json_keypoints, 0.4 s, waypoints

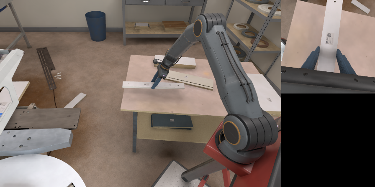R 636 -325 82, 29 24 -93, 65 -76 0, 55. Camera 87 505 939, 45 -56 -69, -76 -65 4
{"arm": {"points": [601.9, -354.2, 193.2, 611.7, -296.4, 81.8, 660.6, -353.9, 81.9]}}

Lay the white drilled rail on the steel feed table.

{"arm": {"points": [626.6, -215.0, 258.6, 638.5, -160.2, 147.6, 681.9, -209.2, 147.3]}}
